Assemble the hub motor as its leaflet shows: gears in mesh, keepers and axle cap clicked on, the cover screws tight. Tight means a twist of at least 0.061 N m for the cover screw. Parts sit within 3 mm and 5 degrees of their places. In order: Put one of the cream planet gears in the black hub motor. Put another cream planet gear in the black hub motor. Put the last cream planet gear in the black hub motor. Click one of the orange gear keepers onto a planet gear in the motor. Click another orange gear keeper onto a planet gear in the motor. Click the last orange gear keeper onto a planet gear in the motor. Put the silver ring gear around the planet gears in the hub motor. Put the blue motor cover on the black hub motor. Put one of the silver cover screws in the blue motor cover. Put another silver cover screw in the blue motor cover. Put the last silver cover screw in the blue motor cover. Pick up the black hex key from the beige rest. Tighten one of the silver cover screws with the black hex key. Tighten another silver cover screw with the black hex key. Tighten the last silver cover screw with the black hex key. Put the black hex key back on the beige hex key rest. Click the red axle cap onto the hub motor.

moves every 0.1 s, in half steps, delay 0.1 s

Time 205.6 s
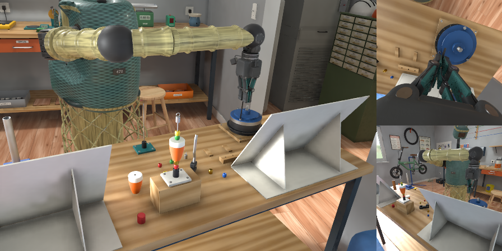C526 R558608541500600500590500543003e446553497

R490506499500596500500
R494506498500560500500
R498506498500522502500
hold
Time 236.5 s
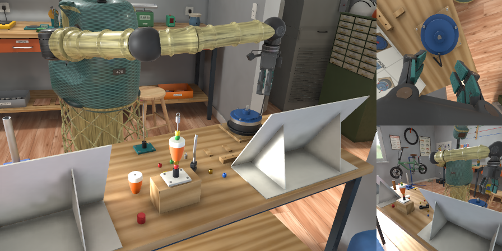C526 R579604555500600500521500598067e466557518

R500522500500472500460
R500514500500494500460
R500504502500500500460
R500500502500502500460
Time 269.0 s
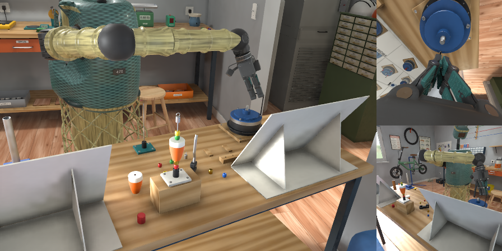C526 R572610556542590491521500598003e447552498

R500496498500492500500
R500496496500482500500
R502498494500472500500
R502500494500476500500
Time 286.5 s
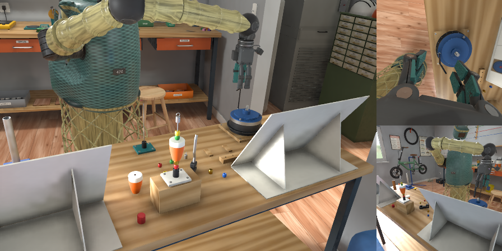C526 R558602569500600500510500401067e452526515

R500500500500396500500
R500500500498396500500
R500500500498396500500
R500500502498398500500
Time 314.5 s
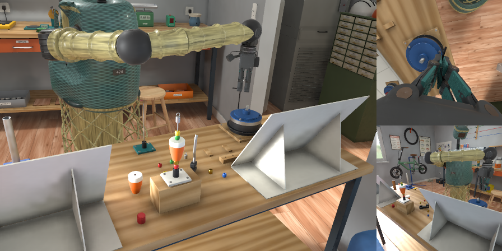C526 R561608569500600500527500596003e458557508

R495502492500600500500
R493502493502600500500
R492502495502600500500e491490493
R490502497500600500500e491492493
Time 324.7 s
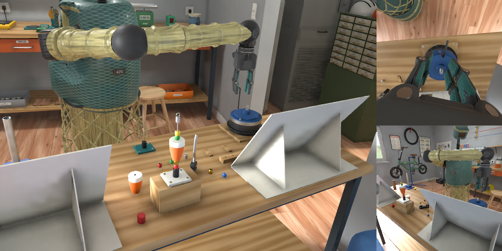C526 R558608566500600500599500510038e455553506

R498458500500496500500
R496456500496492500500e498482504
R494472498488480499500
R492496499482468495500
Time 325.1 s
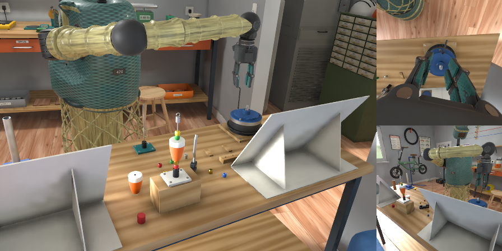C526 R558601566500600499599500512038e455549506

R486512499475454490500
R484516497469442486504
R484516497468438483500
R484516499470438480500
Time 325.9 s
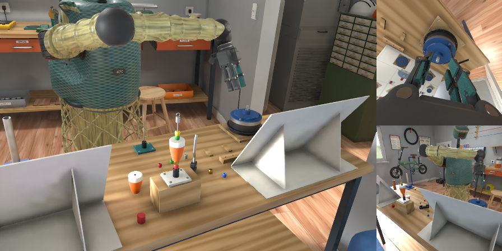C526 R552605565538588473557500582039e444542498

R484516499489438467500
R482516501493438466500e418556426
R484516501499444468504
R486514499502450472500
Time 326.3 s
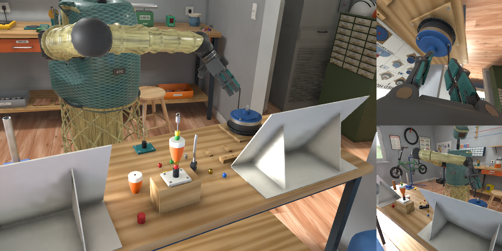C526 R549608566564575487519501598039e428549485

R488510501502460478500
R492508501505470482497
R496506498505480488500e466534479
R498506496503488494500
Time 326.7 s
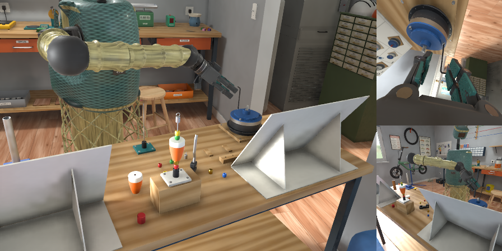C526 R546611566578561512484501599043e415559476

R500502500502494498500
hold
hold
hold
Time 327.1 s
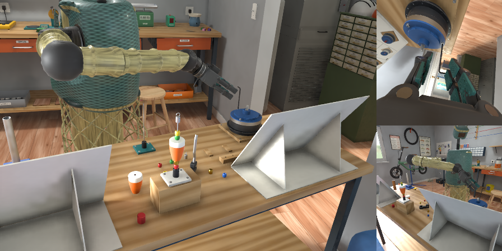C526 R545611566579557520476500597040e412561474

hold
hold
R510510503500500500503
R521520506500500500495
R529526508e525528508
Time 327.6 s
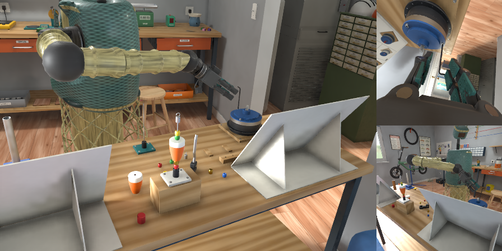C526 R547613566579558520476500597043e413562475

R531526508500500498492
R525522506
R516516505
R508506503
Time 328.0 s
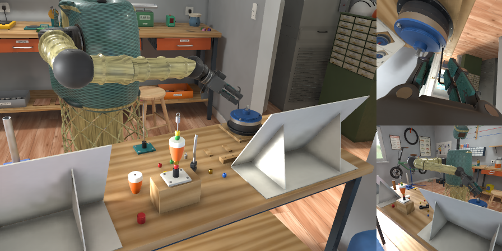C526 R552618568580557520476500597034e419568477

hold
hold
R500500500500500500466
hold
hold
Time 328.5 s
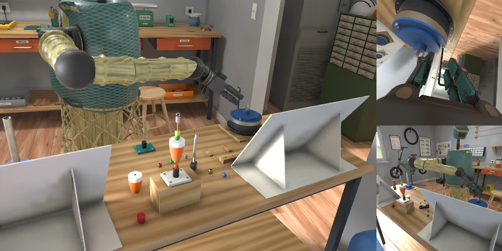C526 R553619568580557520476500597031e420568477

hold
hold
hold
R500494500
R500490500
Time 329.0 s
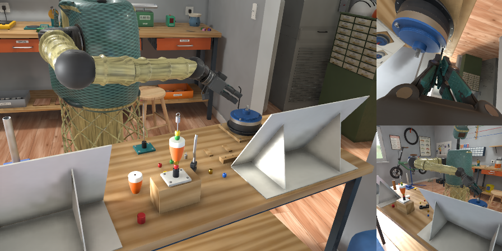C526 R553619568580557520476500597003e420568477

R498482500
R500470500e498476502
R500448500e496456504
R500428500e495438506
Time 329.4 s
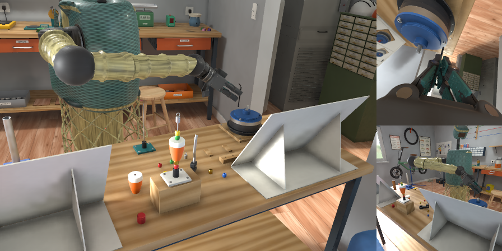C526 R553615568580557520476500597003e419565477

R498416498498504504500e495430508
R498418494498510506500
R495430486499522512500
R490446477498536520500
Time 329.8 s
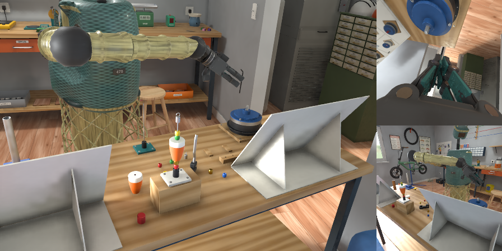C526 R553600567579558518478500598003e418550479

R487470469498546524500e519430533
R485492467500550526500e527446536
R485502465502552528500e529452536
R485502465504552530500e531456538
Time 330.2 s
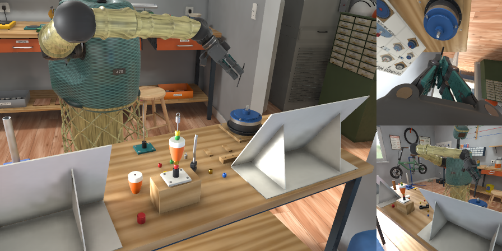C526 R550590561570571493511499599003e421535485

R485502467506552530500e531464536
R485502467510552527500e529474530
R483502465512552525500e524484524
R483502465514552523500
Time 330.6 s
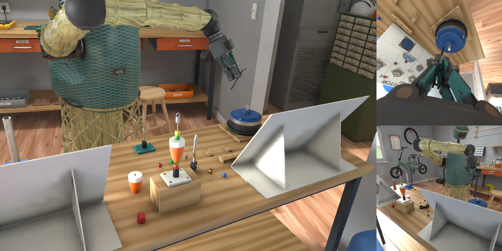C526 R547591554550583476544499590003e427528492

R485502467518552523500
R485502467520552520500
R483504467522552518500
R483502467523552516500
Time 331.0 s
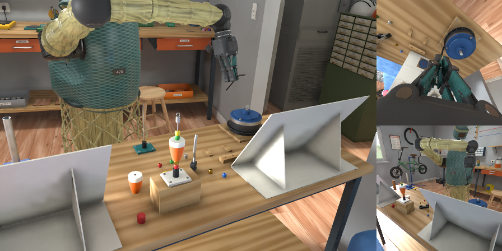C526 R543591546522594474578499562003e430527495

R485500467525550512500
R485500469525550510500
R485502469527550508500
R485502469527550506500
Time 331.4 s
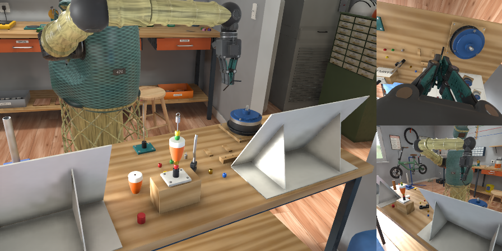C526 R539591539504599488596499527003e429530492

R485500467528550504500
R485500469528550500500
R487500467528550496500
R487498469528550494500
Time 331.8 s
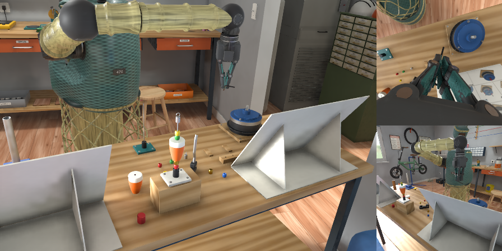C526 R536591532501600508599500488003e422536486

R487500469527550492500
R488500471523546490500e443532463
R493498483515528493500
hold
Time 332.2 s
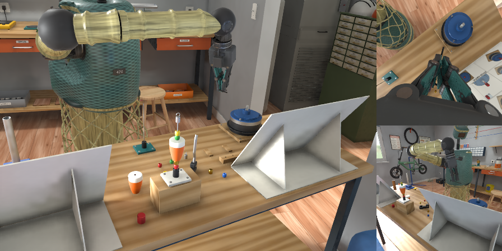C526 R533591525514596524588500452003e410542477

hold
R500500502
R498500496500504500500
R493500485509522493500
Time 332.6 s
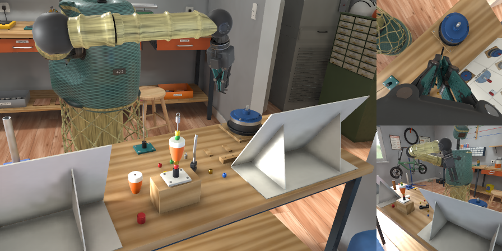C526 R533591524516595526586500449003e408543476

R492498477519540486500
R487498467521550482500
R487504467520550480500
R490520473516542481500
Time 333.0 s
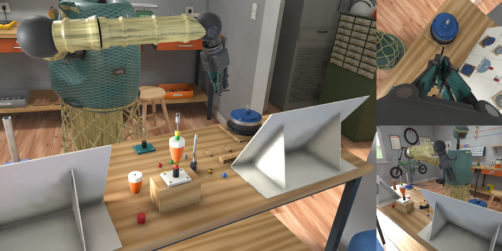C526 R531591520528591530573500432003e397546472

R492538479513534483500
R495548484507524489500
R497552490503514494500
R498556496
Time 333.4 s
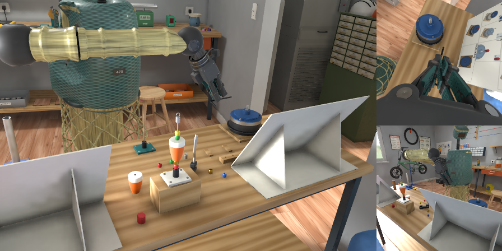C526 R529598514549583527548500412003e385551468

R500558498500502498500
R500556498
R500556502
R500556502
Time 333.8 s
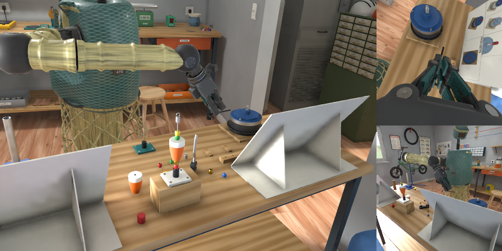C526 R529611513551582526546500411003e384556467

R500556502
R500556500
R500556500e506534498
R500556500
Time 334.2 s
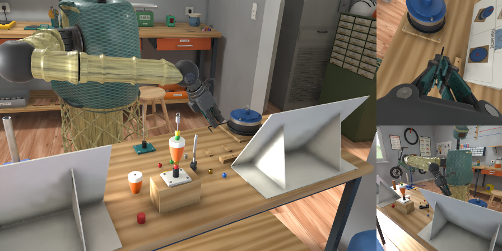C526 R529623514551582526546500411003e385562466

R500556502
R502552502500500500500
R500550502
R500540500
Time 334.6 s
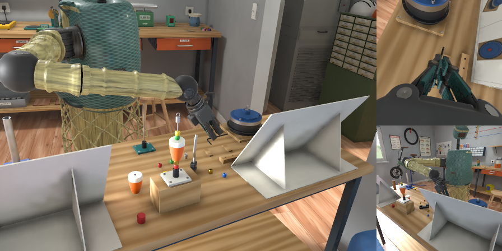C526 R529636514551582526546500411003e386569466

R500526500
R500518500
R500516500
R500514500
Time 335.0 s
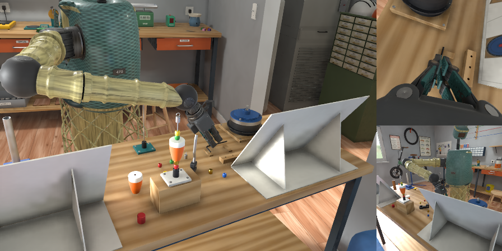C526 R529642514551582526546500411003e386572466

R500512500
R500508500
R500504500500500500514
R500502500500500500510
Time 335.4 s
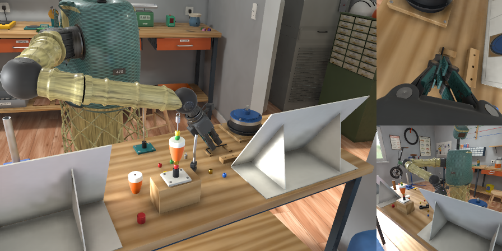C526 R529645514551582526546500411004e387573466

hold
hold
hold
hold
R500484500
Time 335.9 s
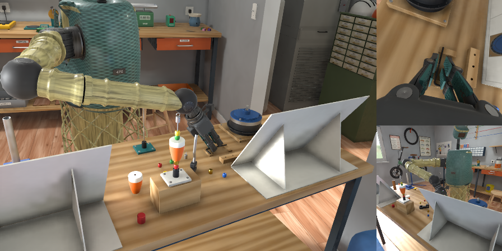C526 R529646514551582526546500411016e387573466

R500466500
R500448502
R500438502
R500426502
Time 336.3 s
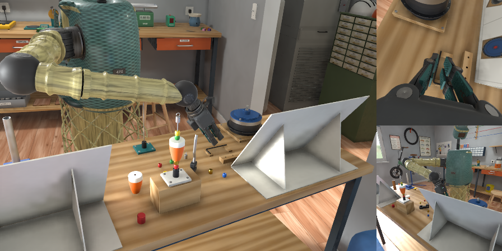C526 R529637514551582526546500411016e386570466

R500416502e490466501
R500410502
R500410500
R500412500
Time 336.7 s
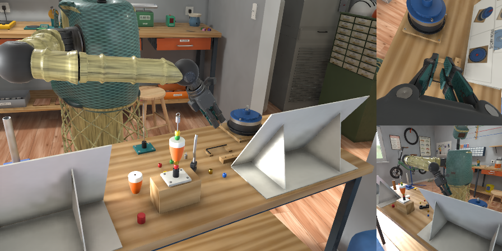C526 R529619514551582526546499411016e384562466

R500414500
R500412500
R500412502
R502412502
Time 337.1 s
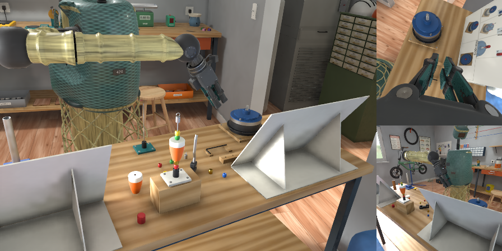C526 R528599514551582526546499411016e383552467

R502412500
R498414494500504500500
R491416485500508500505
R481432461500516500500e470472502
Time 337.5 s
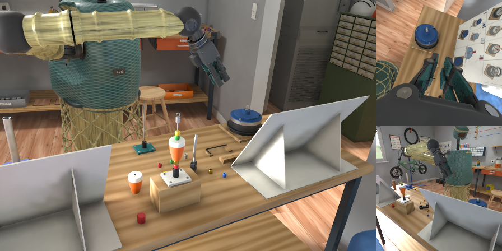C526 R528580513552582525544499410016e382543469

R469450438502526500500
R457472415502538500500
R450490402500544500504
R447498396500548500500
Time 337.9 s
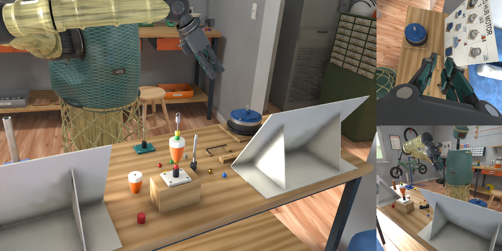C526 R520570498556582513522500402024e372537470

R445500392500548500500
R445500392498548500503e436486505
R445500394498548500506e444492505
R445500392500550500500
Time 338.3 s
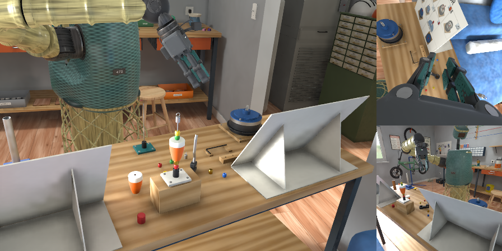C526 R507570474558581492485500401030e357533471

R443500392500550500503
R445498394498548500500
R445500394498548502503
R445500392498550502500e480492506
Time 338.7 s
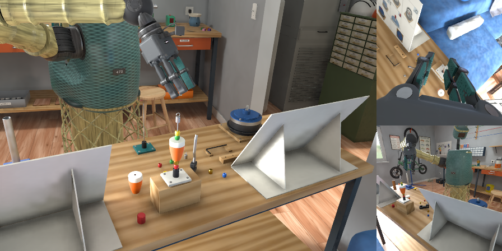C526 R494570450551581472451501413037e346531472

R445500394498550500503e486498503
R445500396500548500500
R450504402500546502500
R459518417498538502500
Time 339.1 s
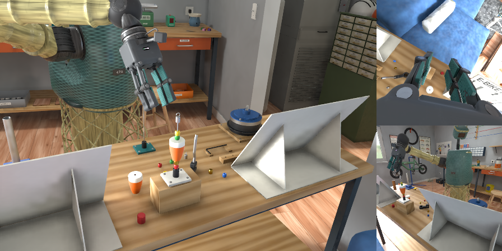C526 R481571427537582456423501437040e342530473

R469536436498530500500
R478554458498520500500
R488568477498512502505
R497574492
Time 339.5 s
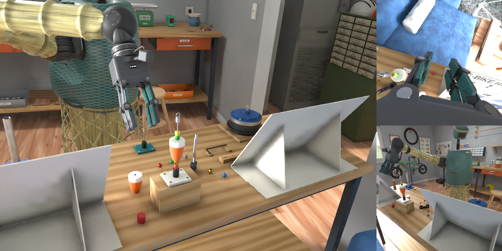C526 R474580414528582449412501453040e342532473

R502576498e501532488
R500574500500500500497e499534488
R500574500e501530490
R500574502e501530492
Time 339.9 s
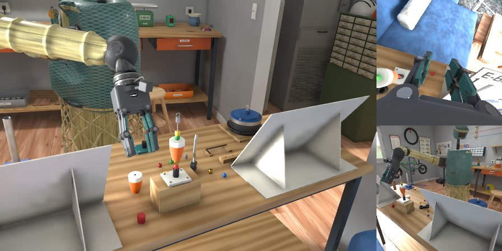C526 R474595414526582449411500455042e343538470

R500574502
R502574502
R502574500
R500574502
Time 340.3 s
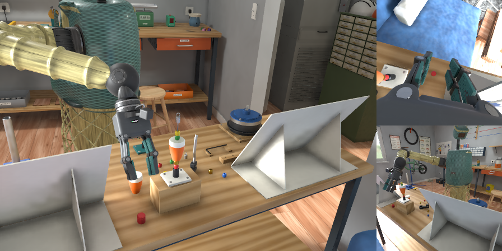C526 R474613414526582449411500455042e344544469

R500574502
R502566502
R500560502
R500544502
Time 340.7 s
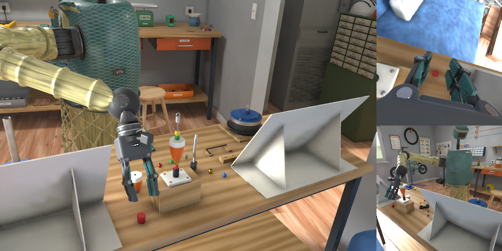C526 R475629414526582449411500455042e346550467

R500526502
R500510500
hold
hold
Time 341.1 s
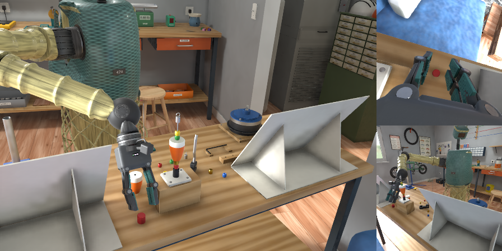C526 R474634414526582448411500455042e346553466

R502498502
hold
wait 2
R502498502
hold
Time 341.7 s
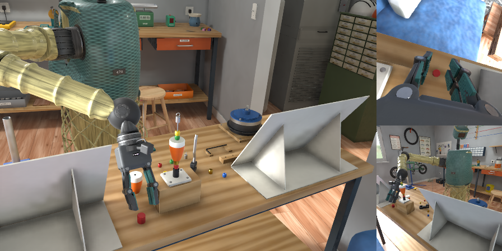C526 R474634414526582449411500455042e347553466

hold
hold
R500514498500500500491
R500528498500500500489e502520496
R500536498
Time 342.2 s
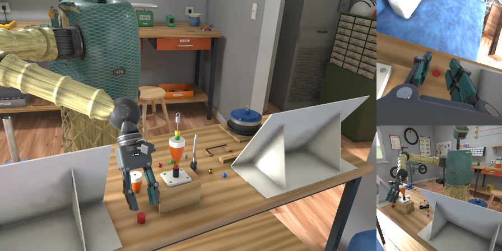C526 R475635414526582449411500455042e347553466

R500534498
R500526502
R500516502
R500506500
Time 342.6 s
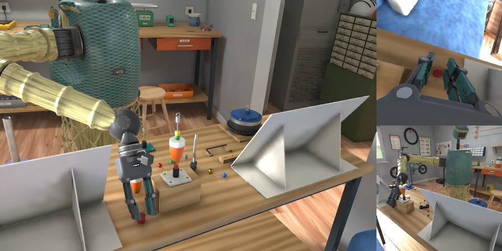C526 R475643413526582449411500455031e348557465

hold
R500498502
hold
R500498502498500500469
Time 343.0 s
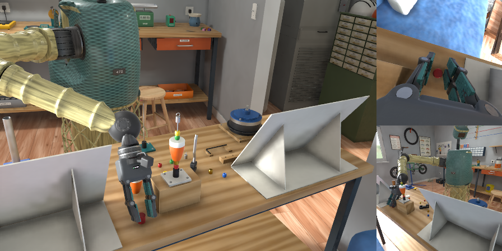C526 R474644413526582449411500455031e348558465

hold
hold
hold
hold
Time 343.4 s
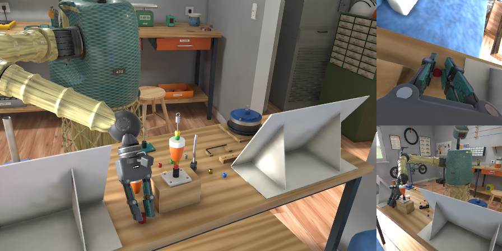C526 R474644413526581448411500455021e348558465

hold
R500482502
R498464504
R495444510
R492434519
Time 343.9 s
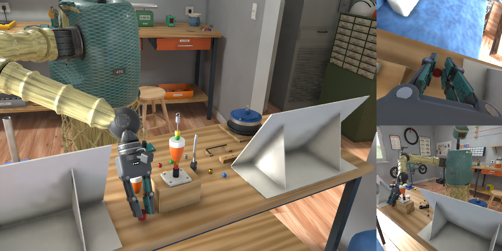C526 R474640414527581448411500455021e347556466

R483428536
R470428553
R465426565e449472514
R464428571
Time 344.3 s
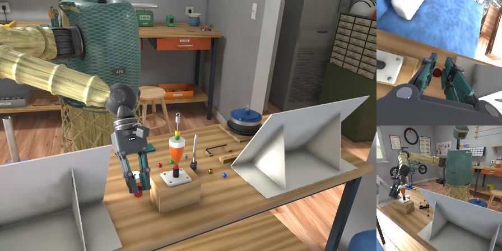C526 R470624421527581448411500454021e340549468

R468434575
R476436578502498500500
R497444587502494502500
R520456595502490502500
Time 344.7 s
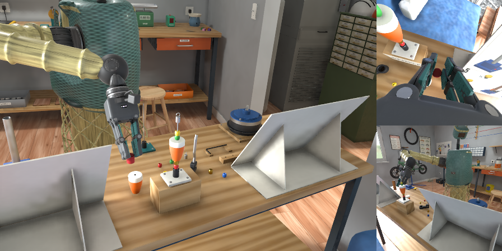C526 R464609438528581448411501454021e330542472

R548472596500484502500
R568488593500482500500e558484493
R582496592500480500500
R584502589502478500500
